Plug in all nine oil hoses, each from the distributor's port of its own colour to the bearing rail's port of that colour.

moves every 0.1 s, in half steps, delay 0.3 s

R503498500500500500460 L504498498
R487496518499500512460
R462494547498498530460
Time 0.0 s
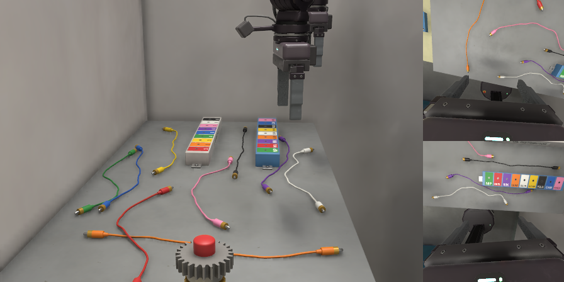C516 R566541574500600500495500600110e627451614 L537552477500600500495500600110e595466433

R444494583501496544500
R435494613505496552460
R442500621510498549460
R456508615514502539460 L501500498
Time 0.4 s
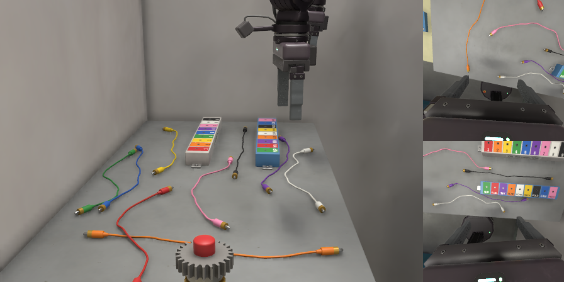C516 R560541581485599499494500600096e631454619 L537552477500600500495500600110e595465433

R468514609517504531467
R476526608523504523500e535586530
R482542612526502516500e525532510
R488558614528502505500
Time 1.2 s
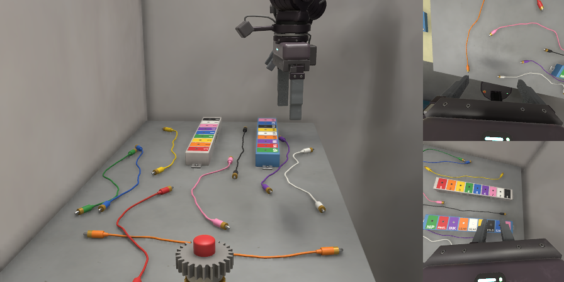C516 R543553630448582522497473596027e651482637 L537552477500600500495500600110e595466433

R509534526508496489500e489632495
R507532522508494489500e484594489
R505534521511494488500e479560488
R498542523511490484500
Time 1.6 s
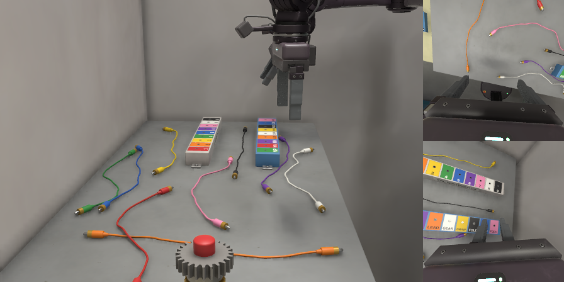C516 R541566643454584530490461592027e647505638 L537552478500600500495500600110e595466433

R490566528516480470500
R484584526521470456500
R476578513521458446500
R470560501521448442500
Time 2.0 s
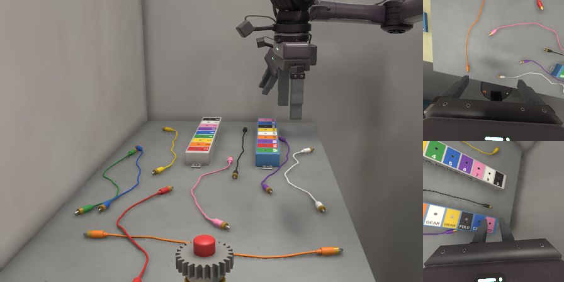C516 R541577649464587534475456586027e640518634 L537552477500600500495500600110e595465433

R468548490524438438500
R470542484525434437500
R472538480525436440500
R475530480523444446500
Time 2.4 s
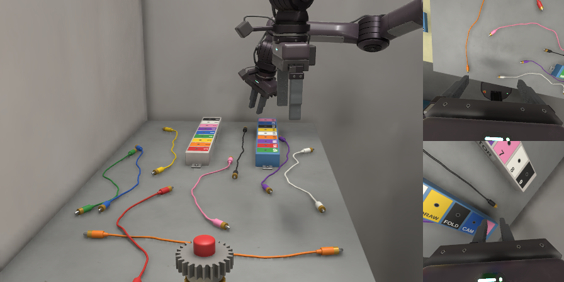C516 R534592650489591540428465560027e617526621 L536552478500600500495500600110e595465433

R481520485519456459500
R490512490514470473500
R500506497508486486500
R504502498502496497500
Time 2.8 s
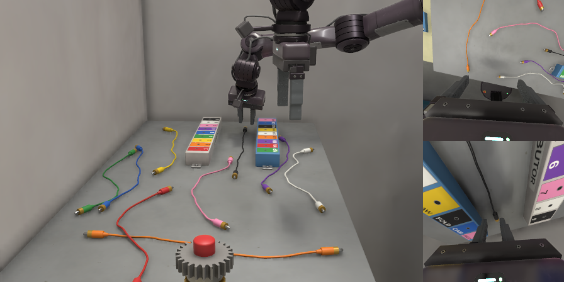C516 R528599646505585552403492523027e602524609 L537552477500600500495500600110e595465432

R504498498
hold
hold
hold
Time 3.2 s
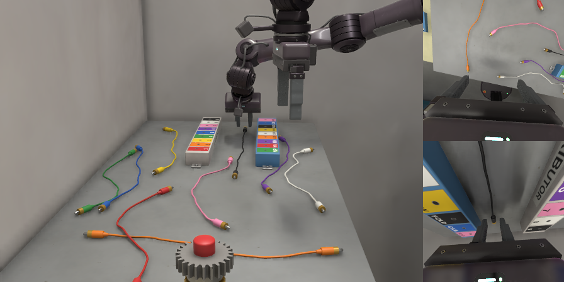C516 R527601646507582557401500513027e598524603 L537552478500600500495500600110e595465433

hold
hold
R508494496
R511494495
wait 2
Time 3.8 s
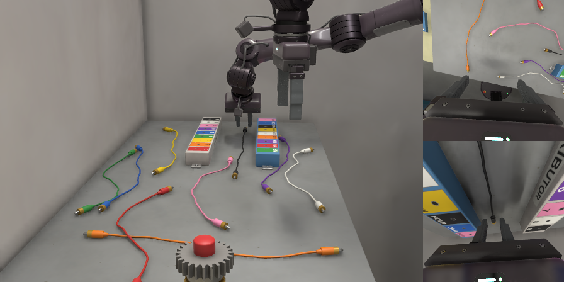C516 R527601646507582557401500513027e598524603 L537552477500600500495500600110e595465433

R504498501
R505504513
R508512527500498500500
R509518533
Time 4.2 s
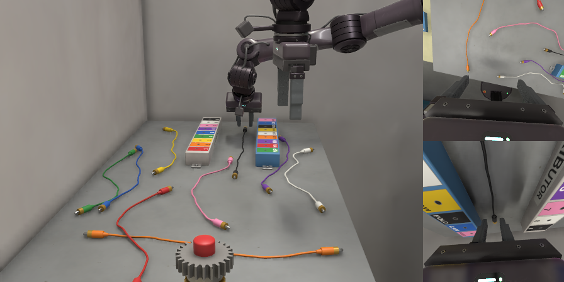C516 R527600646507582557401500513027e598524604 L537552478500600500495500600110e595465433

R508522530
R506520519
R504514508
R504508501
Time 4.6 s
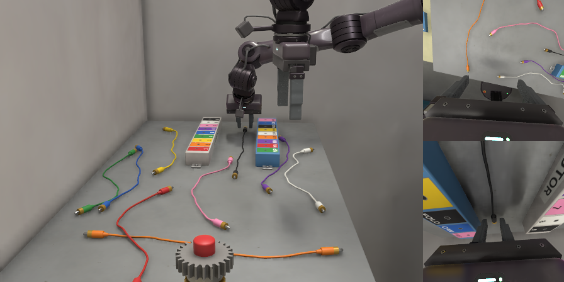C516 R528604652507582557401500512027e598524604 L537552478500600500495500600110e595465433

R506504499
hold
hold
R506502499500500500473
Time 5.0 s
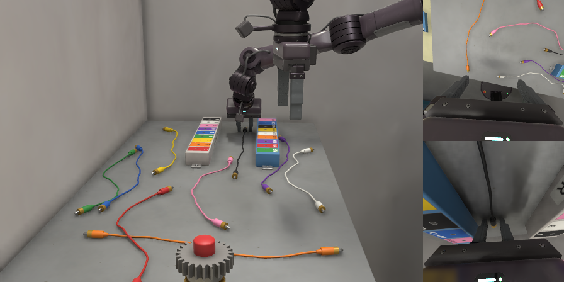C516 R528607654507582557401500512027e597525602 L537552477500600500495500600110e595465433

R506500499
hold
hold
R507498497
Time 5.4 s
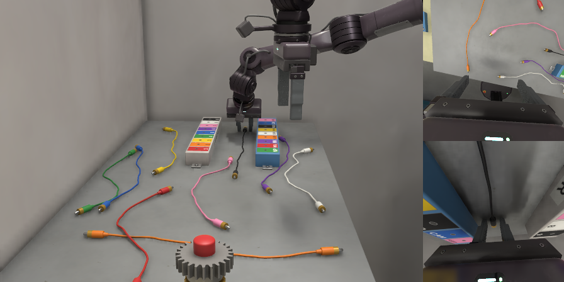C516 R528607654507582557401500512027e597525602 L537552477500600500495500600110e595465433

hold
hold
hold
R510476492500504503500
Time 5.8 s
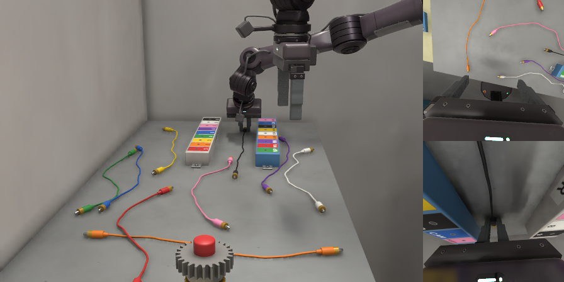C516 R528607654507582557401500512013e597525602 L537552477500600500495500600110e595465433

R514452488503510510500
R516440484505520521500
R518442481507532532500
R517452480508546545500
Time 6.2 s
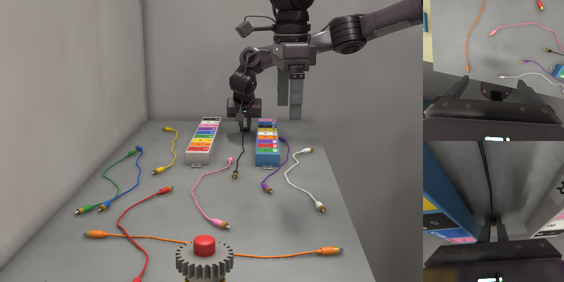C516 R528604654507582557401498514013e600524607 L536552477500600500495500600110e595465433

R514464480508556555500
R515470481508558559500
R515472481507558563500e536534511
R514474483506558565500e541546504
